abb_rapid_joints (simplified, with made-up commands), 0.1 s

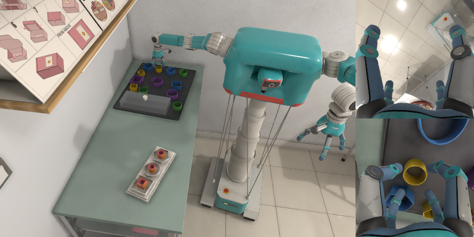R joints -51 41 73 40 61 -81 -83, -296 -745 910, 1 0 -100, 93 -36 1, 56, tips 0 -35 123, 35 0 123, 0 35 123, -35 0 123. L joints 87 54 -60 94 -81 104 -31, 473 213 1224, 0 0 -100, 0 -100 0, 126, tips 0 73 123, 73 0 123, 0 -73 123, -73 0 123. Torso joints 581. Base. Camera 1215 -106 1929, -69 -22 -69, -31 95 1
T_ROB_R: MoveAbsJ [-51.3,40.9,73.3,39.8,61.1,-81.4,-83.3], v10, fine, tool0;
T_ROB_R: g_MoveTo 56.1;
T_ROB_R: Set_thumb [0.0,-34.9,123.3];
T_ROB_R: Set_index [34.9,0.0,123.4];
T_ROB_R: Set_middle [0.0,34.7,122.9];
T_ROB_R: Set_ring [-34.7,0.0,123.4];
T_ROB_L: MoveAbsJ [86.7,54.3,-59.9,93.6,-81.2,103.6,-30.7], v10, fine, tool0;
T_ROB_L: g_MoveTo 126.1;
T_ROB_L: Set_thumb [0.0,72.7,123.1];
T_ROB_L: Set_index [72.8,0.0,123.1];
T_ROB_L: Set_middle [0.0,-72.8,123.1];
T_ROB_L: Set_ring [-72.8,0.0,123.1];
Set_torso [580.8];
Set_base [0.0,0.0,0.0];

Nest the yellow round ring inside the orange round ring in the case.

T_ROB_R: MoveAbsJ [-48.6,42.5,72.2,33.4,60.5,-78.1,-86.2], v300, fine, tool0;
T_ROB_R: g_MoveTo 56.4;
T_ROB_R: Set_thumb [0.0,-34.4,123.2];
T_ROB_R: Set_index [34.7,0.0,123.3];
T_ROB_R: Set_middle [0.0,34.8,122.8];
T_ROB_R: Set_ring [-34.0,0.0,123.4];
